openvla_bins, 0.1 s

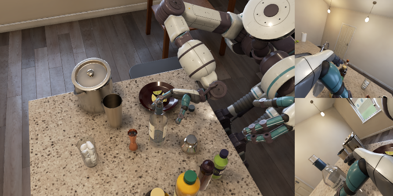R 85 65 1185, -61 74 -27, -77 -49 41, 112, tips 21 -8 153, 30 124 154, 5 124 154. L 324 58 817, -76 15 63, 44 -60 67, 119, tips 21 13 152, 30 -130 154, 6 -130 154. Camera 1107, 1 -65 -76

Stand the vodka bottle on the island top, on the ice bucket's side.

136 114 127 128 128 128 240 128 128 128 128 128 128 128 128 128 128 128 128 128 128 128 255 128 128 128 128 128 128 128 128 128
